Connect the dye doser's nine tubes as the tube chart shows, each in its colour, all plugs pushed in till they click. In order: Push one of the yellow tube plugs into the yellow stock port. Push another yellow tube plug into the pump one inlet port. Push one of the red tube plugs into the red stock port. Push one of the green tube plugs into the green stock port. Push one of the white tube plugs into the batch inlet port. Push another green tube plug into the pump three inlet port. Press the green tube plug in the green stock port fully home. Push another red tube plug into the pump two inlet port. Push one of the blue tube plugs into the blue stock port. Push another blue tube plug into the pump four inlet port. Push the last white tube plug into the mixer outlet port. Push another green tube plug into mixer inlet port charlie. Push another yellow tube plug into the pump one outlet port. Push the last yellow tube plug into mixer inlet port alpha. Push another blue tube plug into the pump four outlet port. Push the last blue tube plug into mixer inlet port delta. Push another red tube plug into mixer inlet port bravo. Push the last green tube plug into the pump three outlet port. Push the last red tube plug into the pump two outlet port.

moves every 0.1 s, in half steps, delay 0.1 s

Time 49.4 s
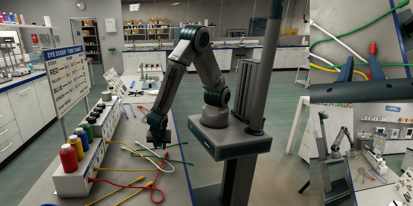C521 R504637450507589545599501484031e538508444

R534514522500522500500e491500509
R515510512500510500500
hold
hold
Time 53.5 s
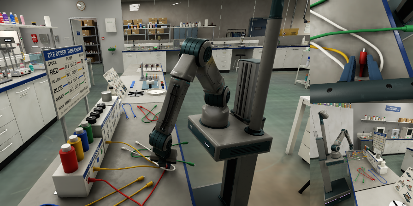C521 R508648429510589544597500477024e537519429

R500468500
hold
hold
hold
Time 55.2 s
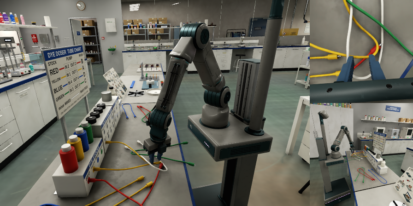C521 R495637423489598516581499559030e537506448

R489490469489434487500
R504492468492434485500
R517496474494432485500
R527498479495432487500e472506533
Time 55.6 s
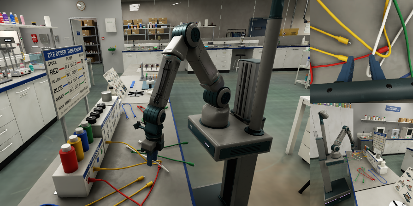C521 R492635417494600504546500589030e531506456

R532500487497432490500e474506531
R537500496499434490500
R538502502501434492500
R538504506501432492500
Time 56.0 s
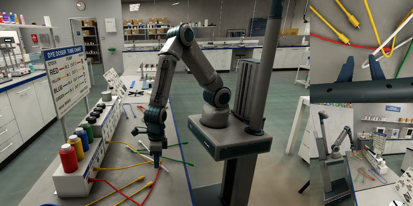C521 R499635414501600500499500600030e526507462

R537506508503432494500
R535504512502432496500
R537504512500432498500
R535504514500432500500
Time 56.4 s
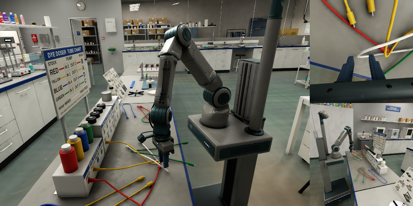C521 R506636416505600503453500588030e524508465

R534504516498432502500
R534502516496432504500e504492519
R534502518496432504500
R532502518494434503500
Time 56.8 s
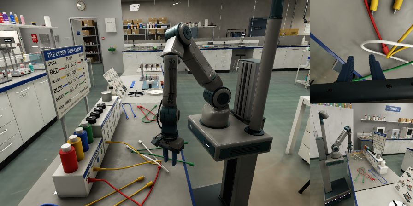C521 R513636419502600503417500556030e525506468

R532502518492434503500
R532500520490434503500
R532500522488432501500
R530500521486434498500
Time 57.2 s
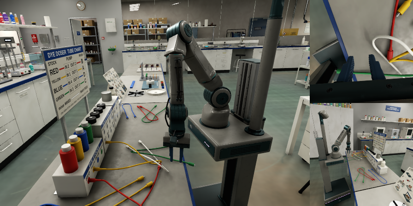C521 R520637422499600497401500512030e527504472

R530500521484434496500e482508556
R530500521485434494500e470516569
R530500523485434492500e461528578
R530500523483434490500e452540589
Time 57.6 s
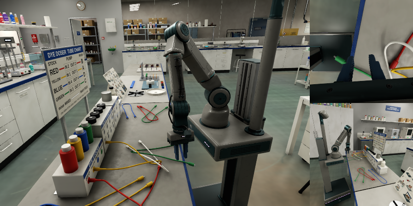C521 R526636427505599487406500465030e524505483

R530500523483434488500e443556598
R528500523485436486500e438574600
R528500523488436485500
R530502523488436481500
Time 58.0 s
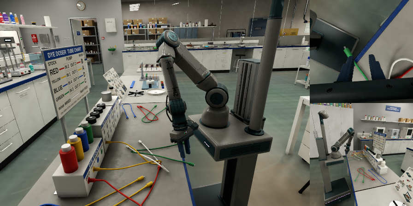C521 R532636431520596482432500427030e514515502

R530502523490436481500
R526504523492444481500
R524506519496454485500
R517506512497470490500
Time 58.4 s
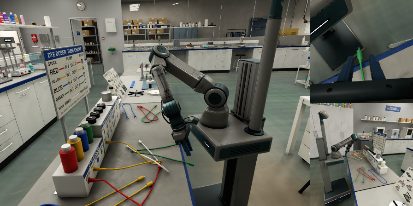C521 R538636436539591487469500405030e503533515

R509506507498484496500
R504504502500494498500
R502502502
hold
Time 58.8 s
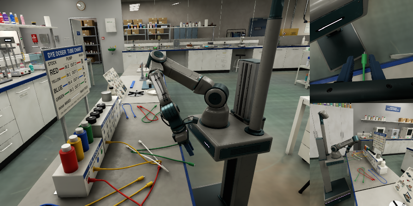C521 R540638438545589492483500401030e500539516

hold
R498516498501506506500
R499536494503510512500
R499556492504516519500
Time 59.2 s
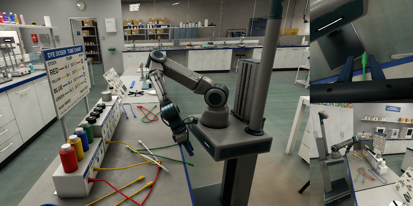C521 R540639438543590492482500402030e500538515

R497564492505518523500e495472417
R498556496504514519500e494482427
R498542498501508510500e494496449
R500524502
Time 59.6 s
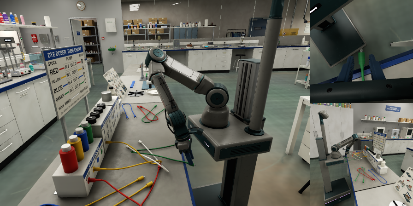C521 R540651436530595491472500404030e499534501

R500512502
R500506500
hold
hold
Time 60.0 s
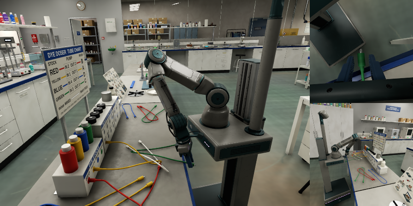C521 R540654436529595491470500405030e498534497

R500498500502500500470
hold
R500500500500500500500
hold
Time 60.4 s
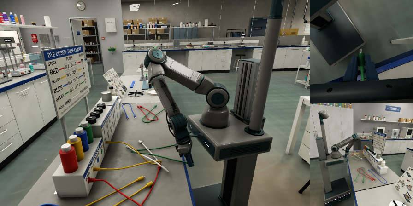C521 R540654436529595491470500405014e498534497

hold
hold
R496488498500502500500
R489474495500508500500
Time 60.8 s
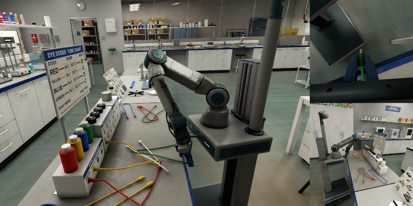C521 R540654436529595491470500405014e498534497

R471458487500526498500
R452450478498544498500
R437450471498558498500
R431456468496562498500
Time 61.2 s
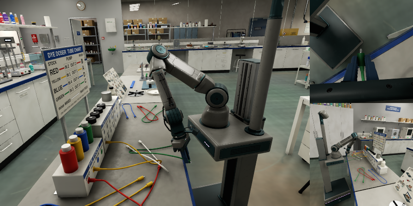C521 R533646433527595485450500413014e502530503

R427462466496564498500
R425464465496566498500e525474513
R425466467496566498500
R423470471496566498500
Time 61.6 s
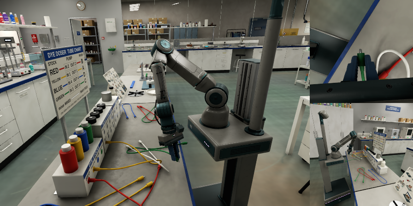C521 R518638426519594472417500444014e508523507

R418472481496564500500
R417476487496564500500
R417484503496564500500
R418492515496564502500
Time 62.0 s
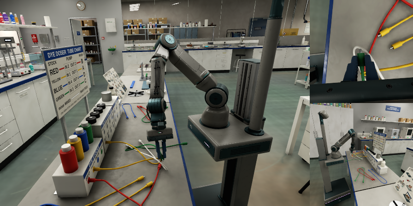C521 R501632423505593464401501487014e513517505

R418498527496564502500
R418500533496564502500
R417502537496564502500
R417502537498564502500
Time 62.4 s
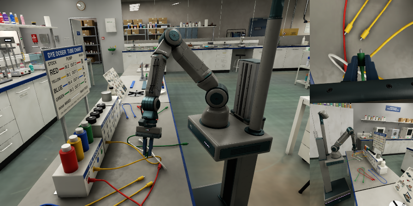C521 R484632428488592463405501532014e518511500

R420502535498566504500
R420502535498566504500
R419502537498566504500
R419506539498564504500
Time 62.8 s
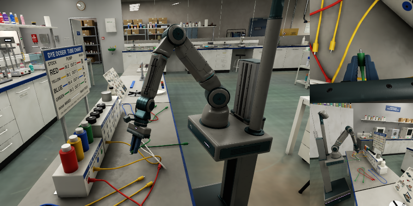C521 R468633436471591470429501571014e522506487

R419512537500564504500
R422518535500566504500
R422526535500566504500
R424530534500564504500
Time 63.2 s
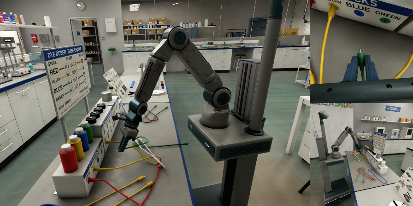C521 R452636444459590485468501595014e522508471

R431528526502550502500
R441524520502532502500
R465514510502516502500
R485506504500506500500
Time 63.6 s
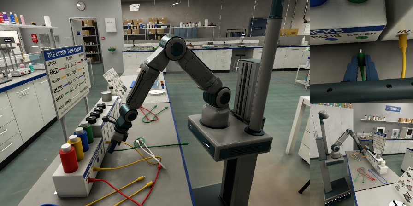C521 R438641449455589499499500600014e517516457

hold
R502502500
hold
hold
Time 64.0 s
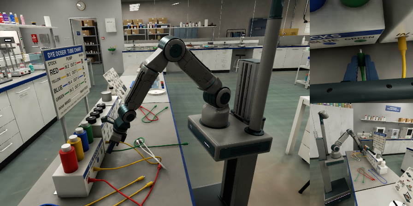C521 R437641449455589500500500600014e516518456

hold
hold
R502502500
hold
hold
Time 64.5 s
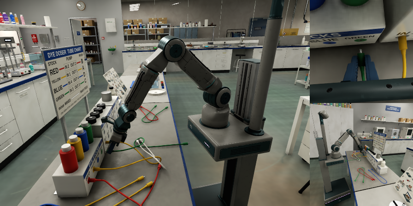C521 R438642449455589500500500600014e516518456

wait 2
R490500501
R479500504
R473502503
R476500501
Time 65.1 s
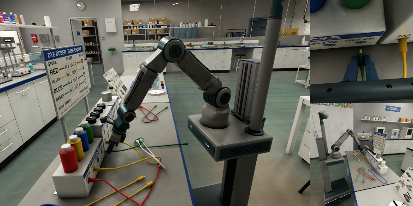C521 R436642449455589500500500600014e515519457

R480500500
R482498500
R476500499
R472500501
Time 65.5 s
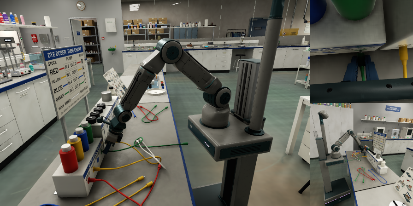C521 R432642449455590500500500600014e513520458

R474500499
hold
R492500499
R502500500
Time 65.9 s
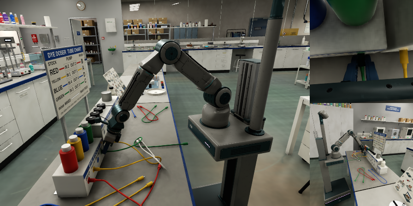C521 R431642449456590500500500600014e512521459

R504500500
R504500500
hold
hold
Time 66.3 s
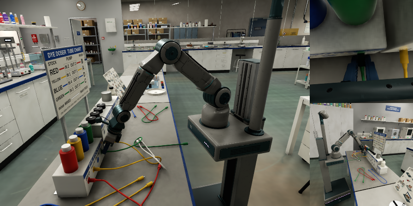C521 R431642449455589500500500600014e513521458

R504500502500502500514
hold
hold
R500498500
R502488500
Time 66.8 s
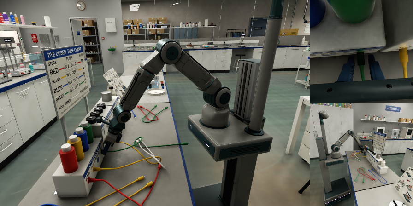C521 R431642449455589500501500600028e513521458

R504468498
R512460503500504498494
R521466508500514496500
R536480520499530490500
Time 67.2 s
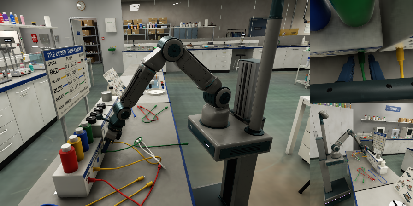C521 R432637449455589500501500600024e516517459

R549490530498548486500
R558496541496560483500e522486484
R562500543494564481500e517488492
R561502545492564481500
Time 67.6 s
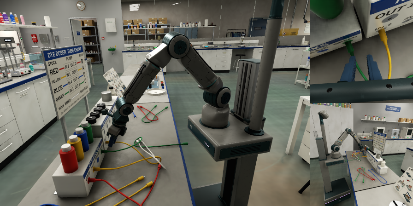C521 R442634455465593511531501595022e521514455

R559504545490564483500
R559504545488564485500
R559504547485564486500
R561506545485562486500
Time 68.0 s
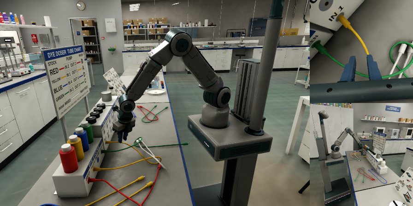C521 R454635464482597516570501572022e523511456

R559506545483562488500
R559506545483564490500
R559508547483564494500
R554512540484556496500
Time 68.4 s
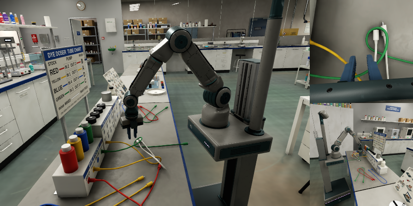C521 R466636473496599510594500534022e524508463

R543514531486544496500
R528514519490530497500
R515512510494514499500
R506508503
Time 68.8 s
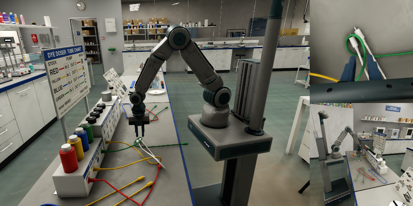C521 R475638480500600501600500502022e524506469

R502504502500500500500
hold
hold
hold
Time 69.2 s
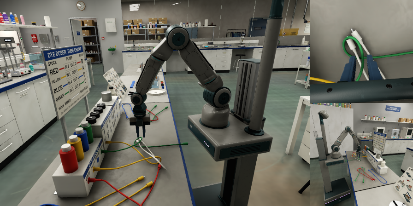C521 R476639480500600500600500500022e524507470

hold
R498498500
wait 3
R502512496500504500500
R505524494500506500500
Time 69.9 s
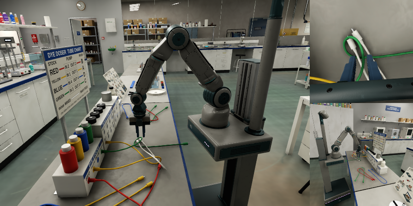C521 R476639480500600500600500500022e524507470

R505534494500506500500
R504532496
R502520498
hold
